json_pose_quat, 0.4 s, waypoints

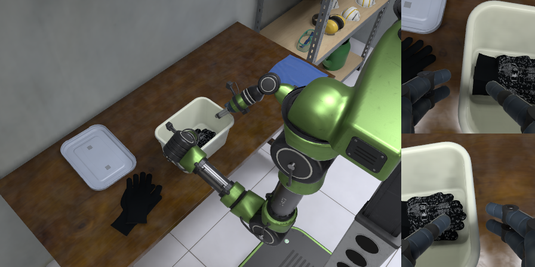R 547 -77 142, 57 4 -82, -1 -100 -5, 44, tips 0 -31 146, 12 30 147, -12 29 146. L 547 178 142, 48 -3 -88, 1 -100 4, 44, tips 0 31 145, 12 -30 146, -12 -30 146. Camera -101 737 1303, 43 -45 -78, -72 -69 1
{"right": {"position": [0.547, -0.077, 0.142], "rotation": [0.023, -0.954, 0.012, -0.298], "gripper": 0.044, "thumb": [0.000, -0.031, 0.146], "index": [0.012, 0.030, 0.147], "middle": [-0.012, 0.029, 0.146]}, "left": {"position": [0.547, 0.178, 0.142], "rotation": [0.020, 0.969, 0.010, 0.246], "gripper": 0.044, "thumb": [0.000, 0.031, 0.145], "index": [0.012, -0.030, 0.146], "middle": [-0.012, -0.030, 0.146]}}

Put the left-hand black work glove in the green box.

{"right": {"position": [0.547, -0.077, 0.182], "index": [0.012, 0.031, 0.146]}, "left": {"position": [0.547, 0.178, 0.182], "middle": [-0.012, -0.030, 0.147]}}
